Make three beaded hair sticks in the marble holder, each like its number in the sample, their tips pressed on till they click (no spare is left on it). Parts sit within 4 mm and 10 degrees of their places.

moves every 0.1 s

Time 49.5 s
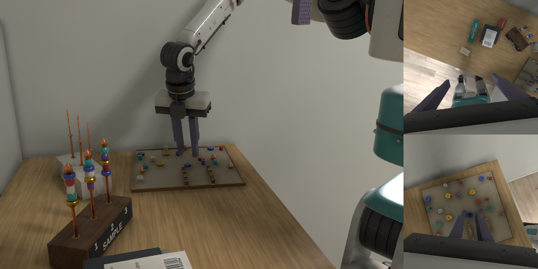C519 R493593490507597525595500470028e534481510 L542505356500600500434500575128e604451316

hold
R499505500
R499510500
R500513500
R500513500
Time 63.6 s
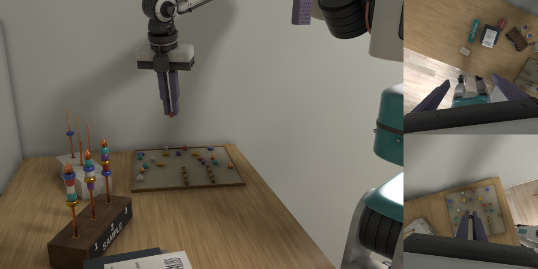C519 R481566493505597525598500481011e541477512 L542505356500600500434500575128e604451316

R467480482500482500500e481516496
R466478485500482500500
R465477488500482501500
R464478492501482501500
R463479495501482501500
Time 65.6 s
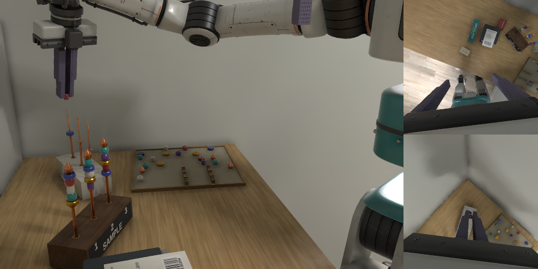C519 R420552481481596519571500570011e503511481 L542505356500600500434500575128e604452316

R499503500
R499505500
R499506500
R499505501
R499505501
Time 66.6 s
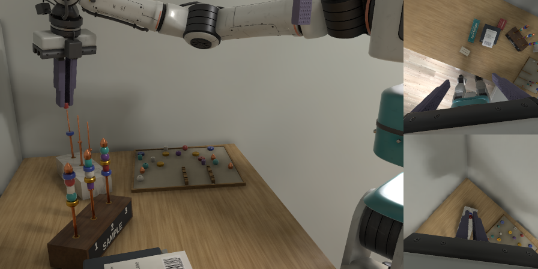C519 R419558482481596519571500570011e503512481 L542505356500600500434500575128e604452316

R500505501
R500505500
R500505500
R500504500
R500502500
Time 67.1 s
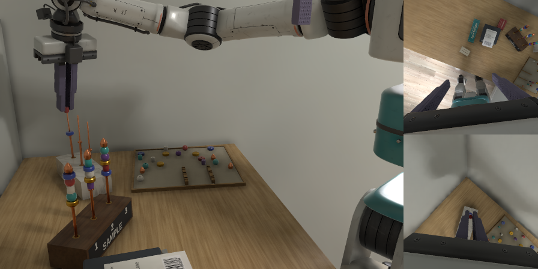C519 R419560482481596519571500570011e503513482 L542505356500600500434500575128e604452316

hold
hold
R501508500
R501517499
R501523499
R501524499
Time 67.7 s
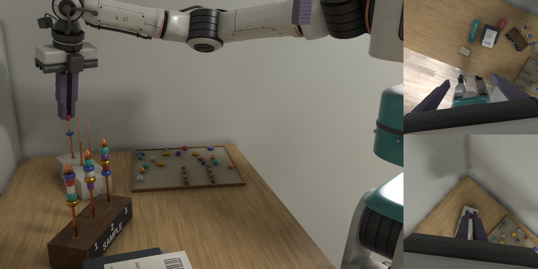C519 R419567481482596519571500570011e504515483 L542505356500600500434500575128e604452316

R501519500
R500512500499500500517
R500505500
hold
hold
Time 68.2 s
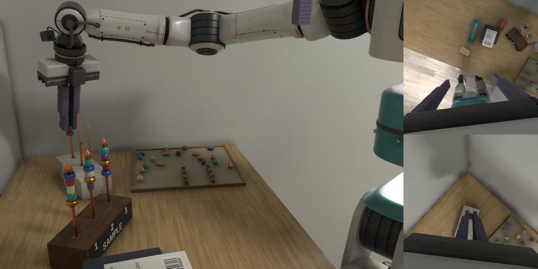C519 R419572481481597518571501570011e505516484 L542505356500600500434500575128e604452316

hold
hold
R500499500
R500492500
R500483500
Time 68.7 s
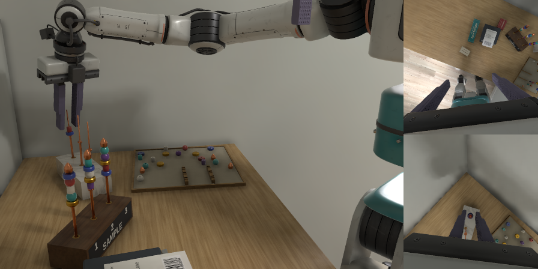C519 R419570481481597518571501570028e505516484 L542505356500600500434500575128e604452316

R500471500
R502463500
R512461502
R523466505501501500500
R536482509501503500500
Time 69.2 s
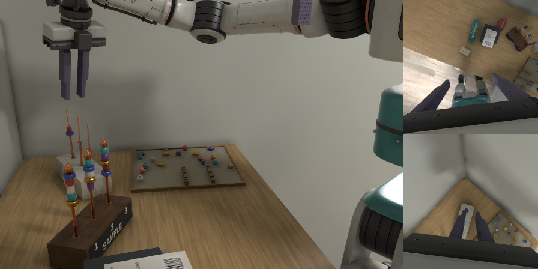C519 R426552483481596519572501569028e507510488 L542505356500600500434500575128e604452316

R544499509500503500500
R545517508499502499500
R543529506499503498500e535448526
R541535506499503498500e529463516
R540537506498503499500
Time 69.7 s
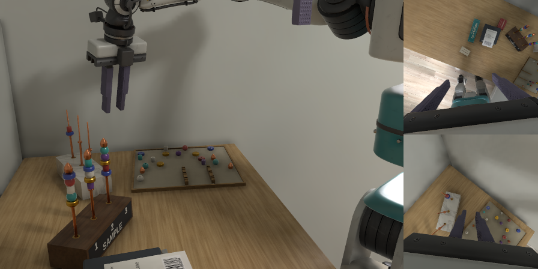C519 R449564487482596521575500566028e525487506 L542505356500600500434500575128e604452316

R541536508499503499500
R540534508499503499500
R539535507499503499500
R537535507499503499500
R529533505500503499500
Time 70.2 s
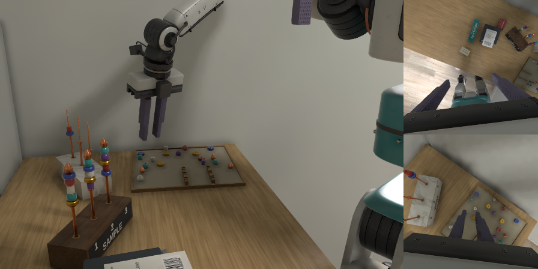C519 R470583491484596521579500561028e534477508 L542505356500600500434500575128e604452316

R519531503
R510526502500501500500
R504518501500501500500
R501508500
hold
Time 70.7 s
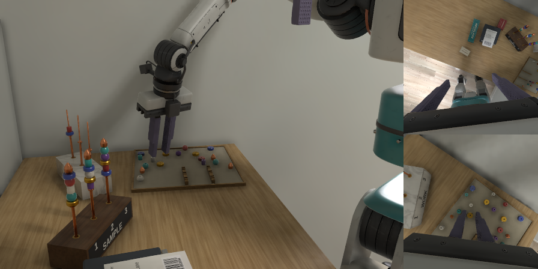C519 R473593491484596521580500560028e532479508 L542505356500600500434500575128e604452316

hold
R500505500
R500511500
R500514500
R499513500
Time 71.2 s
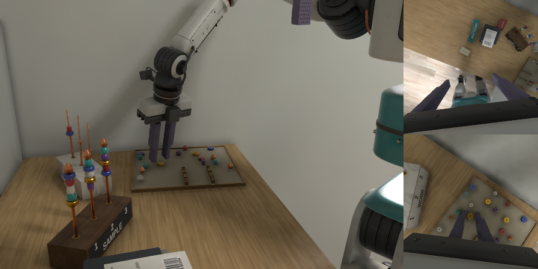C519 R473598491484596521580500560028e530481507 L542505356500600500434500575128e604452316

R500510500
R500507501
hold
hold
R500500499500500500486
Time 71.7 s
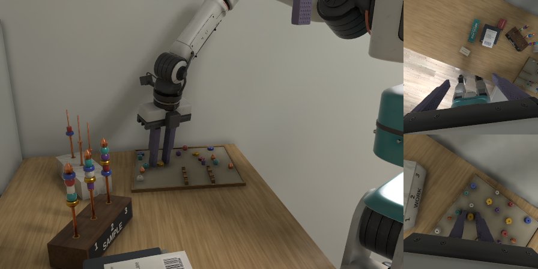C519 R473600491484596521580500560028e529483507 L542505356500600500434500575128e604452316

hold
R500500500
hold
hold
hold
R500491500500500500495
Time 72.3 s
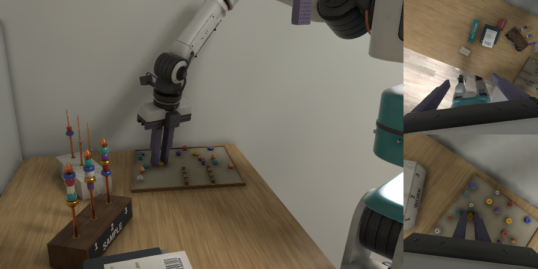C519 R473600491484596521580500560019e529483507 L542505356500600500434500575128e604452316

R499481500
R495470499500499500500e512489504
R488463497499498500500
R477460495499498500500
R468461493500498500500
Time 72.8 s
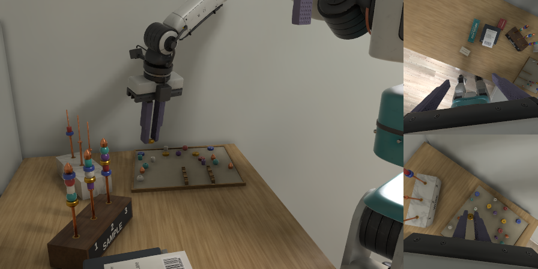C519 R466582490483597520579501562019e533478508 L542505356500600500434500575128e604452316

R464462493501497499500
R462462493500497500500
R464461493500498501500
R467459493501498501500
R472456494501497500500
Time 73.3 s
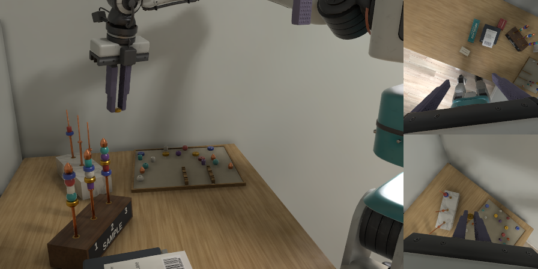C519 R447560486483597519575500566019e526485506 L542505356500600500434500575128e604452316

R474456495500497500500
R467472495500497501500
R458492494501497501500e462563470
R456507493e461558457
R459508491502499501500
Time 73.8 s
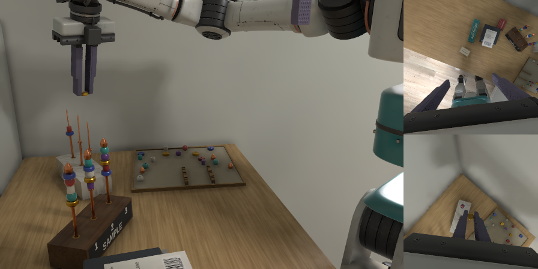C519 R428552483483597517572500569019e510508493 L541505356500600500434500575128e604452316

R469505492502498501500
R478503495
R487502498
R494501500
hold
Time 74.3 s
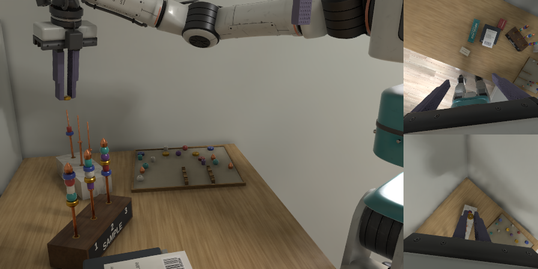C519 R420553481482597518571500570019e502511481 L542505356500600500434500575128e604452316

hold
hold
R499502500
R499504501
R499505501
R499505500
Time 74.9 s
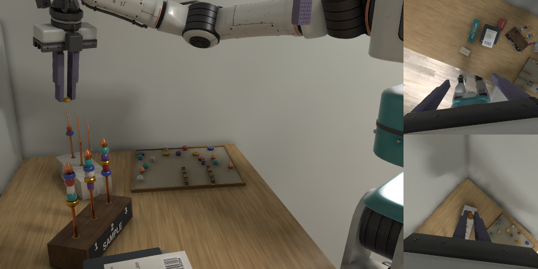C519 R420554481482597518571500570019e503512481 L542505356500600500434500575128e604452316

R499505500
R499505500
R499505500
R500505500
R500505500
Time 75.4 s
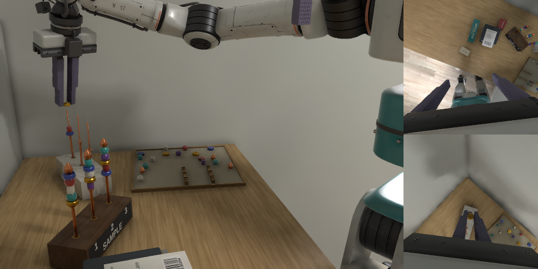C519 R419557481482597518571500570019e503513481 L542505356500600500434500575128e604452316

R499505501
R499505500
R500505500
R501505500
R500505500
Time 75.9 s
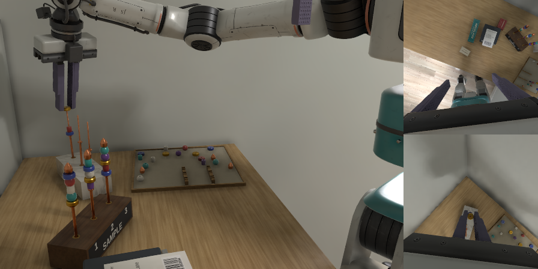C519 R419560481482597518571500570019e503513482 L542505356500600500434500575128e604452316

R500503500
hold
R500500500
hold
hold
R500505500
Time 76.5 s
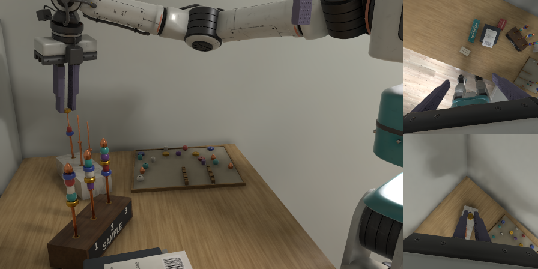C519 R419561481482597518571500570019e503514482 L542505356500600500434500575128e604452316

R501511500
R501516500
R501517499
R501515499
R501510500500500500510
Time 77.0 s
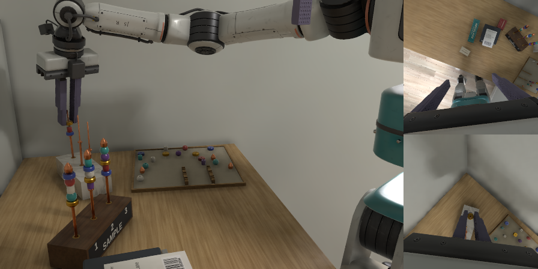C519 R420569481482597518571500570019e505516483 L542505356500600500434500575128e604452316

hold
R500501500
hold
R500500500
R500493500
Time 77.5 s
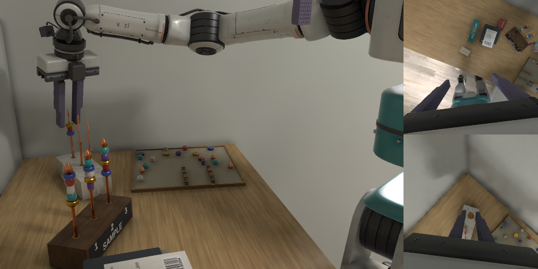C519 R420570481482597518571500570029e505516483 L542505356500600500434500575128e604452316

R500485500
R501474500
R502465501500500501496
R512465506500498501500
R526472513500496500500
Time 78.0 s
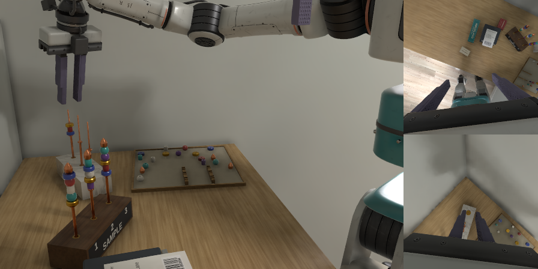C519 R423554483480596518570501572025e505512486 L541505356500600500434500575128e604452316

R535484518500495500500
R538495517500494499500
R540505514500493499500
R541517515499494499500e542440524
R542526517498495498500e538460517
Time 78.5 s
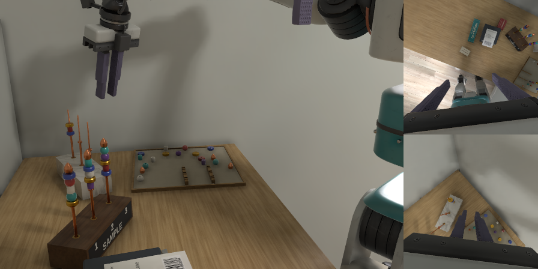C519 R444556492478596517561500579025e526485506 L542505356500600500434500575128e604452316

R541530517498494498500e534473513
R541530518499494499500
R540530517499494499500
R539529517499494499500
R539529517500494499500
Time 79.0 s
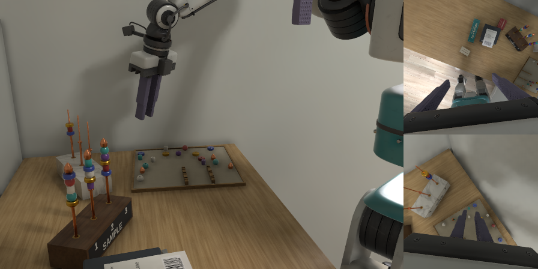C519 R466572501477596513552500586025e543473511 L542505356500600500434500575128e604452316

R539528517500493499500
R539528516500493500500
R534529515500494500500e515498504
R525530511500495499500e505505504
R515528506500496499500
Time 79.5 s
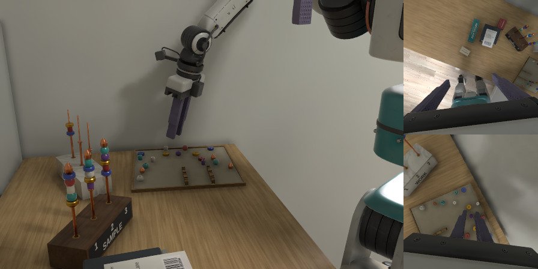C519 R483588508476596511542500591025e552470513 L542505356500600500434500575128e604451316

R507522502500497499500
R503513501
R501505501500499500500
hold
R499500500
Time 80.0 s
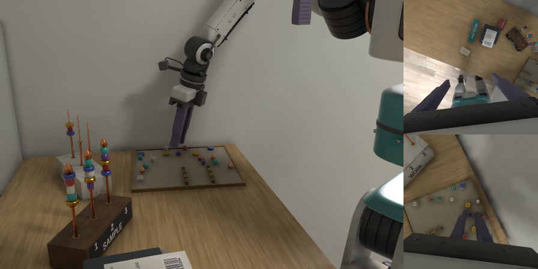C519 R484593509476597510539500592025e550472513 L542505356500600500434500575128e604451316

hold
R500503500
R500507500
R499511500
R499513500
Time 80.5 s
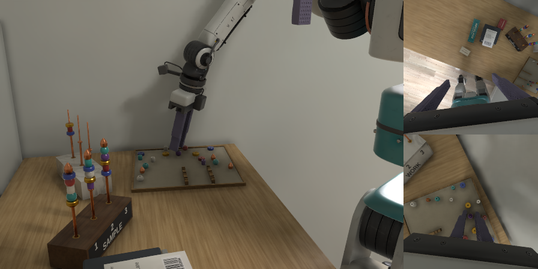C519 R484597509476597510539500592025e548474513 L542505356500600500434500575128e604451316

R500513500
R500509500
R500505500
R500502500
hold
R500500500500500500486
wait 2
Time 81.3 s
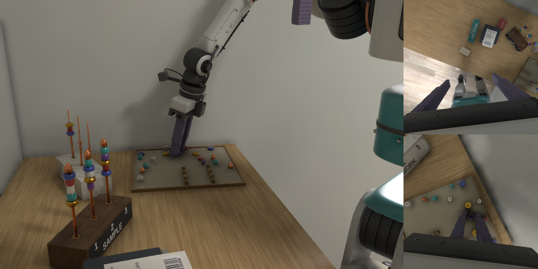C519 R484600509476597510539500592025e545476513 L542505356500600500434500575128e604451316

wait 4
R500500500500500500495
hold
hold
R500491500
R499481500500501500500
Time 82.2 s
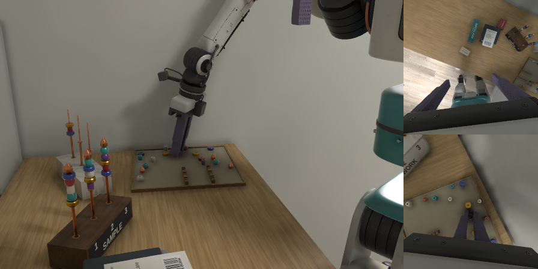C519 R484599509476597510539500592015e546475513 L541505356500600500434500575128e604451316

R494470498500503500500
R487463494500505500500e512491500
R476463489500506500500
R466465485500506500500
R461467483500506500500
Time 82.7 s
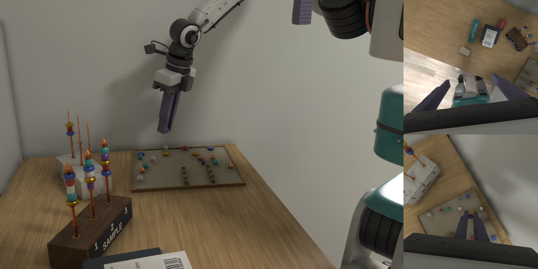C519 R474580504477597512547500588015e548472513 L542505356500600500434500575128e604451316

R460468482500506500500
R460467483500506500500
R462466484500506500500
R468461486500506501500
R473457488500506501500
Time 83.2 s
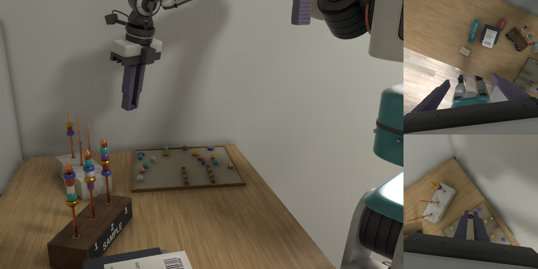C519 R454561496479597515557500582015e536477510 L541505356500600500434500575128e604451316

R470462487501506501500e476518492
R464473484501506500500
R463490485501506500500
R466502486500505501500
R467507488500504502500
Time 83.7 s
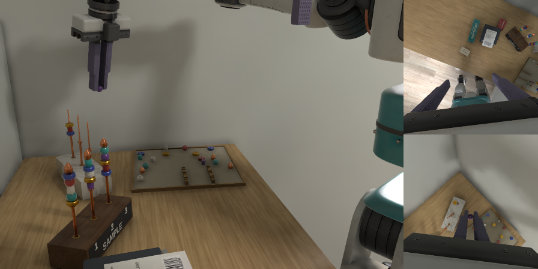C519 R436550488481597516566500575015e519494502 L541505356500600500434500575128e604452316

R466508488501505501500e463565458
R465509485501505500500e463542448
R469504484502503501500e472516456
R479501489
R488500496502501502500
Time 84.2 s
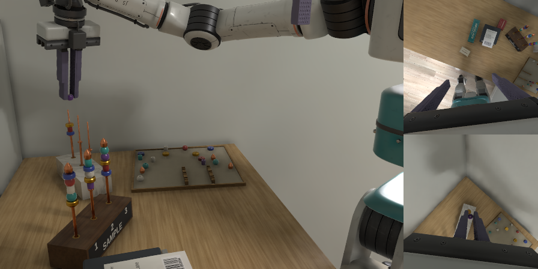C519 R421553481483597518571500571015e503513481 L541505356500600500434500575128e604451316

hold
hold
hold
hold
R500501501
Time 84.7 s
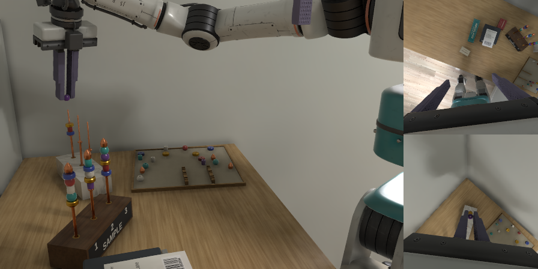C519 R420553481482597518571500570015e502513480 L542505356500600500434500575128e604451316

R500504501
R499505501
R499505501
R500505501
R500505502
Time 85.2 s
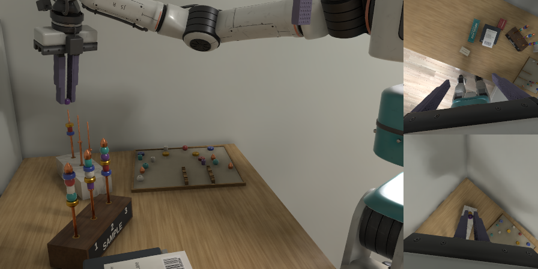C519 R420556482482597518571500570015e503513481 L542505356500600500434500575128e604451316

R499505502
R499505501
R500505500
R500505500
R500505500
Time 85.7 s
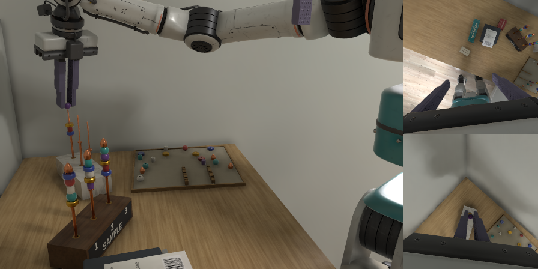C519 R420559482482597519571500570015e503514481 L542505356500600500434500575128e604451316

R500505500
R500504500
R500504500
R500503500
hold
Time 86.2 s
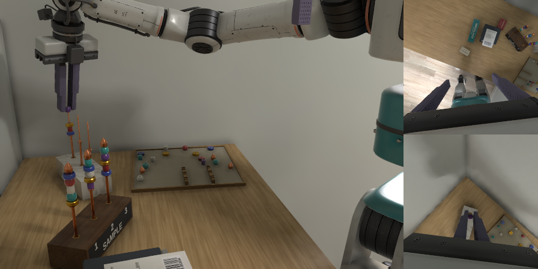C519 R420561482482597518571500570015e504515482 L542505356500600500434500575128e604451316

hold
R501505500
R501511499
R500513499
R500513498
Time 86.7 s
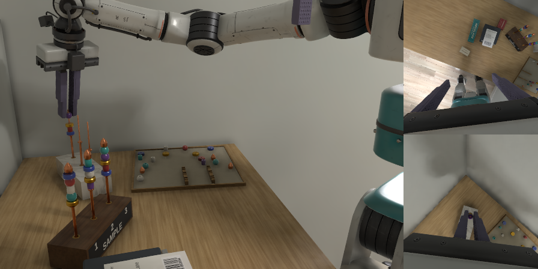C519 R420565482482597519571500570015e504516482 L542505356500600500434500575128e604451316

R500511499
R500507499500500500510
R500503500500500500509
R500501500
hold
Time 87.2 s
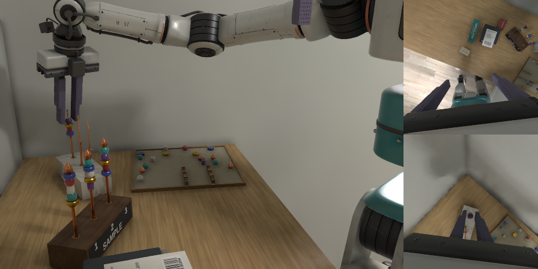C519 R420568481482597519571500570024e505517482 L542505356500600500434500575128e604451316

R500499500
R500491500
R500483500
R502472500
R506466501
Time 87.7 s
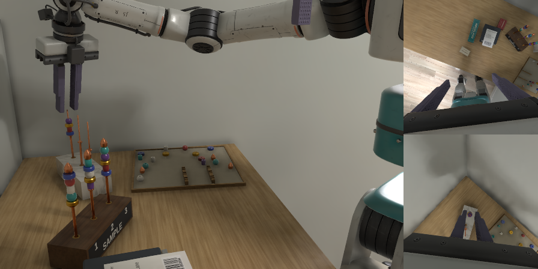C519 R420559481482597518571500570024e504515482 L541505356500600500434500575128e604451316

R520470503500501500500
R535481506500503500500
R539501507500503500500
R537520505500502500500e535445543
R536532502499502499500e531436527
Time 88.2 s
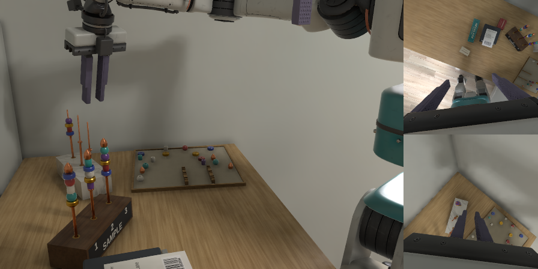C519 R438558484481596521574500568024e517499500 L542505356500600500434500575128e604452316

R538538504498504498500
R537539504498504498500
R536539505498504499500
R536538505499503500500
R535538505499503499500
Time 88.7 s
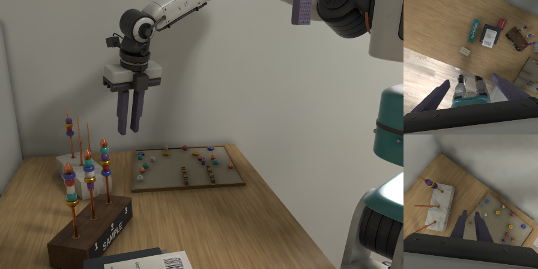C519 R457578486483596521578500563024e527480505 L542505356500600500434500575128e604451316

R527536504500503499500
R518534502500502500500
R510527501500502500500
R504519500
R501510500
